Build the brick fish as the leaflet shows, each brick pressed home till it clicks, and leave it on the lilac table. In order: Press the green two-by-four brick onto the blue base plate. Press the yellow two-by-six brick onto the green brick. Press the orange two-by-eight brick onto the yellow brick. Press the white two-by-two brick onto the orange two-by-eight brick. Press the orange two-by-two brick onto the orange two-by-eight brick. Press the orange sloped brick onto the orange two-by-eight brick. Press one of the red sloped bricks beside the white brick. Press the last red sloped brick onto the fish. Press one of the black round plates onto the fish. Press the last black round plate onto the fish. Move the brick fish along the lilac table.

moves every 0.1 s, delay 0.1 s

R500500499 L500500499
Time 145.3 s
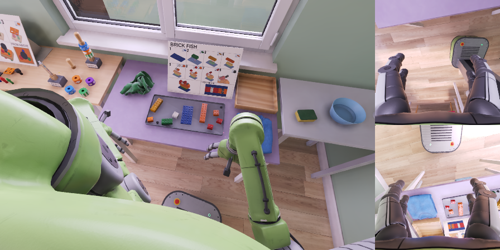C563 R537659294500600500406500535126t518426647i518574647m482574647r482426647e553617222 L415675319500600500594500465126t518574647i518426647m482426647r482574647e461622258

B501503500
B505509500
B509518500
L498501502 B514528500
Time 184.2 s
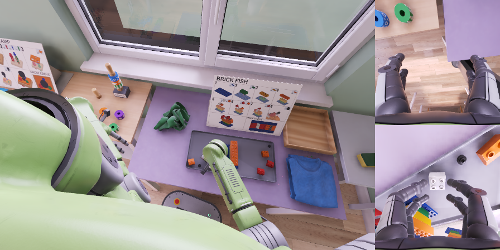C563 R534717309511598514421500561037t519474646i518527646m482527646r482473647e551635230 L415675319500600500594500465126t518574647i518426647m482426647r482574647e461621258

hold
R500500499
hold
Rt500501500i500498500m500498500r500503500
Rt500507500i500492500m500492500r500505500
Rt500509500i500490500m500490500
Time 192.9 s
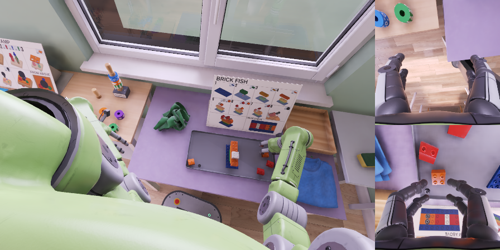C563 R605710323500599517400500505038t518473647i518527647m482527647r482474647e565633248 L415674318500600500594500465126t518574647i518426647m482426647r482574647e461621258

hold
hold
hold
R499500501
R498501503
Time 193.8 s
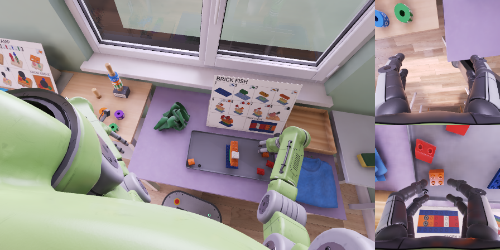C563 R604712324501599517400500505038t518473647i518527647m482527647r482474647e565633249 L415674318500600500594500465126t518574647i518426647m482426647r482574647e461621258

R499510499
R500506499
R500502499
hold
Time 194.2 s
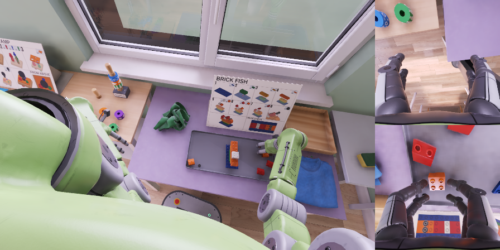C563 R604717324500599517400500505038t518473647i518527647m482527647r482474647e566634250 L415674318500600500594500465126t518574647i518426647m482426647r482574647e461621258

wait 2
Rt500503500i500497500m500497500r500503500
Rt500508500i500495500m500492500r500505500
Rt500505500i500495500m500495500
Rt500505500i500495500m500495500r500505500
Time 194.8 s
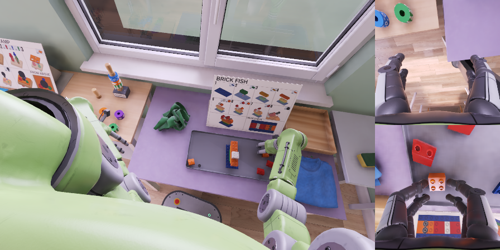C563 R604717324501599517400500505030t518478647i518524647m482523647r482477647e566634250 L415674318500600500594500465126t518574647i518426647m482426647r482574647e461621258

Rt500500499i500499500m500495500r500505500
Rt500501500i500498500m500499500r500502500
Rt500514495i500479492m500482493r500517493
Rt500527488i500462481m500467482r500533482
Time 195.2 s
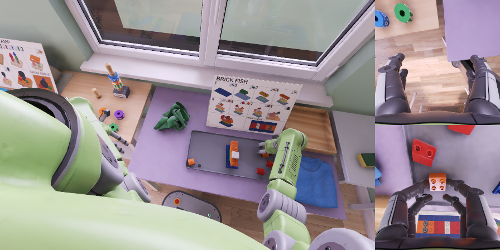C563 R604717324501599517400500505029t518478647i518523647m482518646r482481646e566634250 L415674318500600500594500465126t518574647i518426647m482426647r482574647e461621258

Rt500535480i500452469m500458471r500542471
Rt500532482i500456473m500473481r500527482
R500497500t500531485i500457476m500476485r500524486
R500493499t500529486i500458477m500477487r500523487
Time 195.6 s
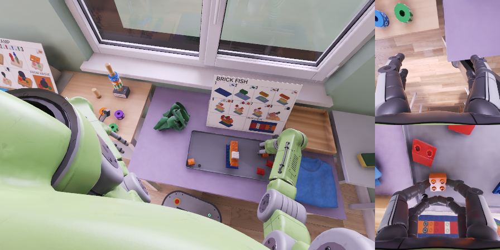C563 R604717324501599517400500505025t518481645i518522646m482505640r482495640e566634250 L415674318500600500594500465126t518574647i518426647m482426647r482574647e461621258

R499489499t500528487i500459478m500478487r500522487
R495483499t500527488i500460479m500479488r500521488
R489476500t500526488i500461480m500480488r500520488
R476470501i500463481m500481489r500519489
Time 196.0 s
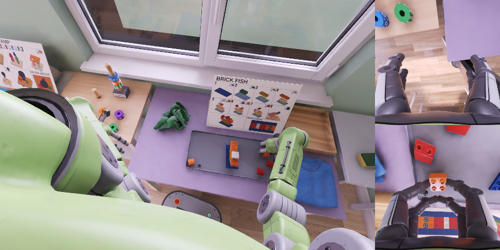C563 R603712324501599517400500505025t518481646i518522646m482505641r482495641e565633248 L415674318500600500594500465126t518574647i518426647m482426647r482574647e461621258

R463468501500501500500t500524489i500464483m500482490r500517491
R454471501500502500500t500524490i500465484m500483491
R450474502500502500500t500523490i500466484m500484491r500516492
R447479502m500484492r500515492
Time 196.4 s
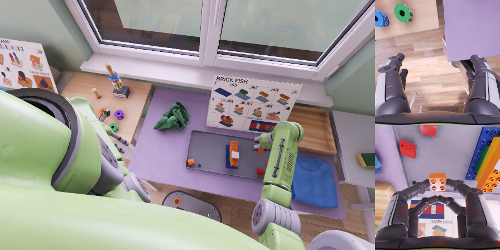C563 R587698325502598518400501507025t518481646i518522646m482505641r482495641e557632241 L415674318500600500594500465126t518574647i518426647m482426647r482574647e461621258

R446484502500502501500t500522491i500467485m500485492
R451493502t500521491i500468486m500486493r500514493
R459501501499501501500i500469486r500513493
R475510501t500521492i500469487m500487494r500513494
